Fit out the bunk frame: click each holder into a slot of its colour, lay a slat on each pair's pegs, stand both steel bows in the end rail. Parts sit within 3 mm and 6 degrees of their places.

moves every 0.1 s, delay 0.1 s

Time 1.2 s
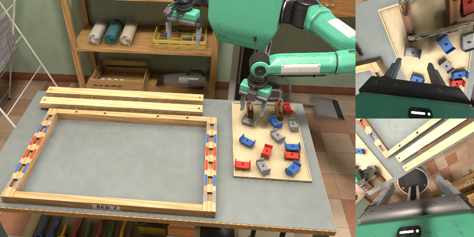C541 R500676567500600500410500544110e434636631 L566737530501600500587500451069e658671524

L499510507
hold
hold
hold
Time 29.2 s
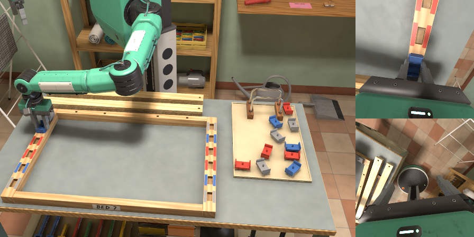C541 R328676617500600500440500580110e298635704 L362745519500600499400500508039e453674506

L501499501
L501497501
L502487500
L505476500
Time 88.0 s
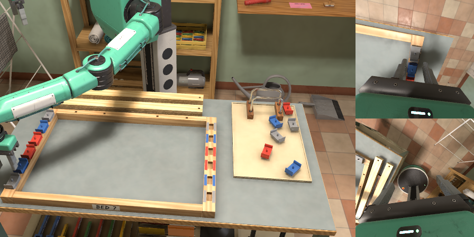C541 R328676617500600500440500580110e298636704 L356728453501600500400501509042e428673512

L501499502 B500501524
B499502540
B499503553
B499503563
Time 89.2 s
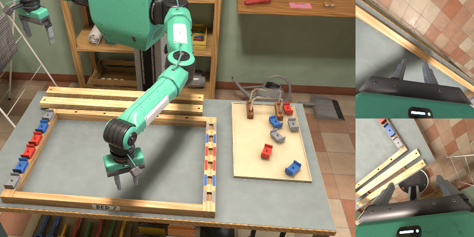C541 R363676571500600500412500547110e298636639 L458728435500600501406500466042e497673519

hold
hold
hold
hold
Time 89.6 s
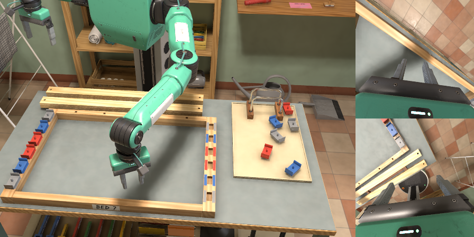C541 R363676570500600500411500546110e299636636 L460728435500600501407501465042e500673520

hold
hold
hold
L511499508500500500503
L523500515
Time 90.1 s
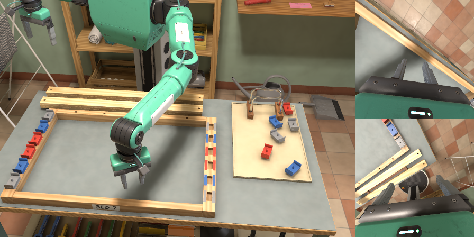C541 R364676570500600500411500546110e299636636 L460728435500600501407501464042e500673520

L538500522500499500500
L545501527500498500500
L550501530
L550502531
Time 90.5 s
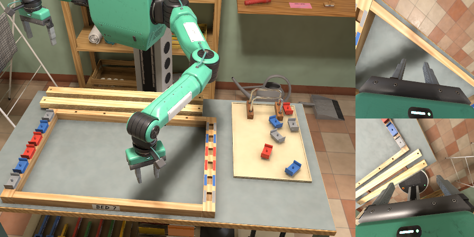C541 R364676570500600500411500546110e299636636 L476729444501600500407501463045e528675526

L551501531500499500500
L551501530500498500500
L551501530
L550501530501499500500
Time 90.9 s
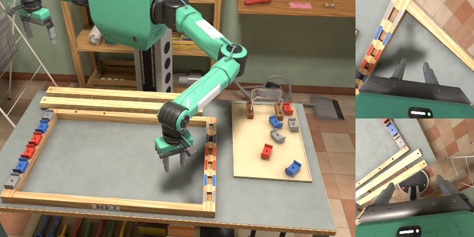C541 R364676570500600500411500546110e299636636 L498730457501600500408501461045e550675537

L549501530501499500500
L549501530501498500500
L549501530
L550501530500499500500
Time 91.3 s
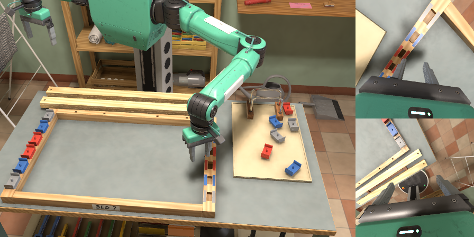C541 R364676570500600500411500546110e299636636 L516731467501600500408501460045e563675548

L550501530500499500500
L550501529
L550501529500499500500
L550501530500498500500
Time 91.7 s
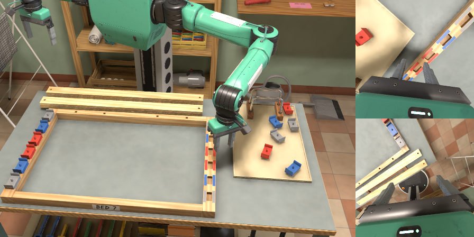C541 R364676570500600500411500546110e299636636 L537732479500600500409500459045e577672564

L549501530
L550500530e518493536
L550501529500499500500e515494535
L549501530500498500500e513495534
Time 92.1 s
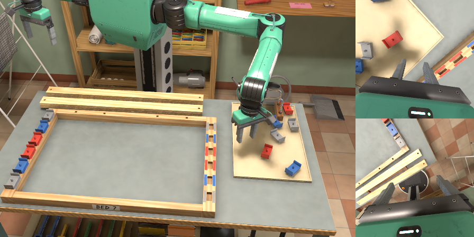C541 R364676570500600500411500546110e299636636 L561733493500600500410500457045e587668585

L549501530e511495533
L549502529500499500500
L546506527500498499500
L539511524
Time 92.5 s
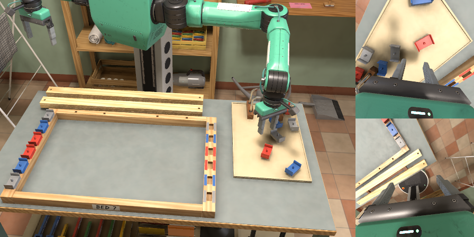C541 R364676570500600500411500546110e299636636 L579734504500600500411500455045e591666596

L525514516
L512514508
L503509503
L500503501500500500500
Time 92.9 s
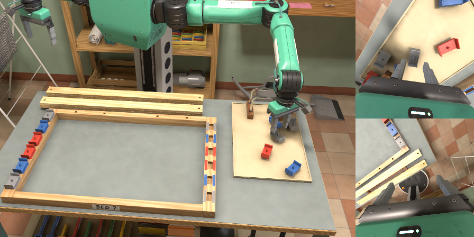C541 R364676570500600500411500546110e299636636 L591739511501600500411501454045e592664602

hold
hold
L500508501
L501517501e499504493
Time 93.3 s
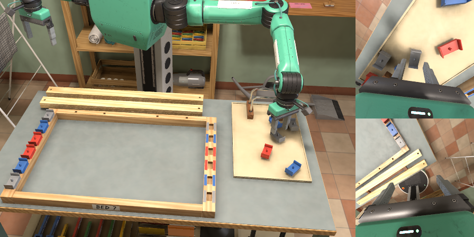C541 R364676570500600500411500546110e299636636 L591741511500600500411501454045e592664602

L501520501e499505494
L500516501
L499508502
hold
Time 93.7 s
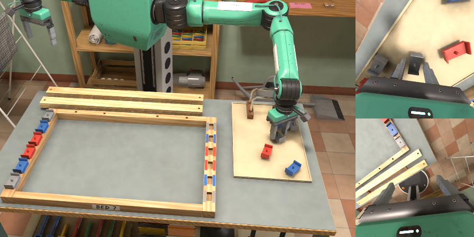C541 R364676570500600500411500546110e299636636 L592749511500600501411501454045e592665600

hold
L500498501500500500460
L500499501500500500460
L500499501500500500461
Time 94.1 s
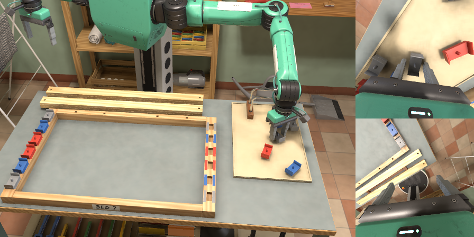C541 R364676570500600500411500546110e299636636 L592749511501600501411501454030e592665600

hold
hold
hold
L499487501
L497473501500501500500
